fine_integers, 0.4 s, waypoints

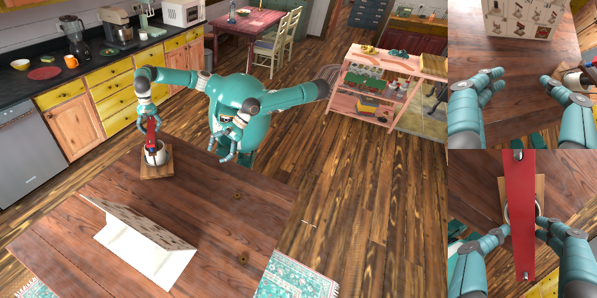R 505 -219 1147, 8 6 -99, 67 -74 0, 38, tips 0 -28 145, 12 28 146, -12 28 146. L 527 177 1207, 55 -31 -78, -15 -95 27, 56, tips 0 37 146, 12 -36 146, -12 -36 147. Base. Camera 1152 555 1898, -65 -36 -67, -51 86 3
50506,-21950,114736,-28981,-11178,-1478,3832,0,-2757,14495,1152,2783,14644,-1151,2787,14623,52748,17745,120683,26998,-894,8438,5640,0,3741,14581,1151,-3625,14644,-1152,-3593,14661,0,0,0

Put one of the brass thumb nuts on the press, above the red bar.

50251,-21954,118250,-28890,-10842,-2338,5015,0,-3360,14493,1152,3340,14643,-1152,3343,14622,51635,19493,116956,26440,6379,5469,5703,0,3730,14594,1152,-3589,14710,-1152,-3643,14665,2,-5,-1
